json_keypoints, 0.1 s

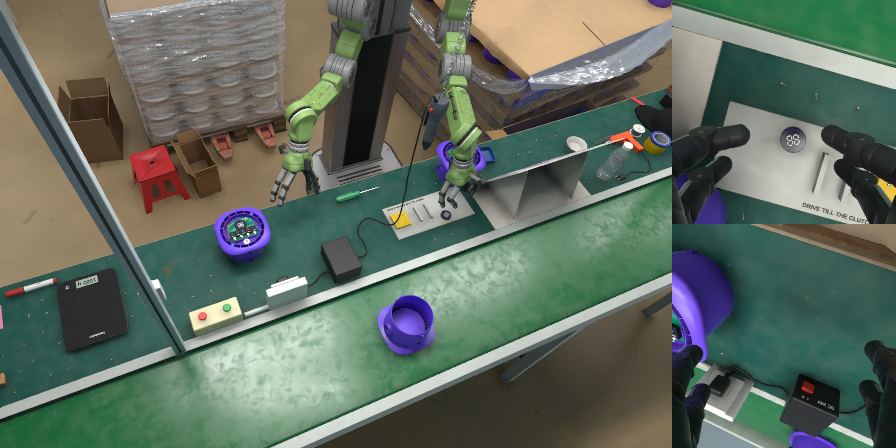R 423 -494 134, 40 -21 -89, -25 91 -32, 126, tips 18 -74 147, 18 74 147, -18 74 147, -18 -74 147. L 599 9 106, 25 8 -96, 26 -97 -1, 52, tips 18 35 136, 18 -33 132, -18 -53 147, -18 53 147. Base. Camera 1281 -817 1400, -47 27 -84, 38 92 8
{"right": {"points": [374.8, -468.9, 241.4, 441.6, -560.3, 158.1, 405.2, -426.9, 110.8], "thumb": [18.4, -73.9, 146.7], "index": [18.4, 73.7, 146.7], "middle": [-18.4, 73.7, 146.7], "ring": [-18.4, -73.7, 146.7]}, "left": {"points": [568.5, -0.8, 221.6, 608.3, -26.2, 105.5, 589.8, 43.2, 106.3], "thumb": [18.3, 35.1, 135.8], "index": [18.4, -32.7, 131.9], "middle": [-18.4, -53.0, 146.8], "ring": [-18.4, 52.6, 146.7]}, "base": [0.0, 0.0, 0.000]}

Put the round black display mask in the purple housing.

{"right": {"points": [374.7, -469.0, 241.3, 441.6, -560.3, 158.0, 405.1, -426.9, 110.8], "index": [18.4, 73.6, 146.7], "ring": [-18.4, -73.6, 146.7]}, "left": {"points": [576.7, -8.6, 185.0, 620.3, -32.6, 70.3, 600.3, 34.5, 70.0], "thumb": [18.2, 32.9, 135.7], "index": [18.4, -29.7, 130.5], "middle": [-18.4, -48.1, 146.8], "ring": [-18.4, 47.7, 146.7]}, "base": [0.1, 0.0, 0.000]}
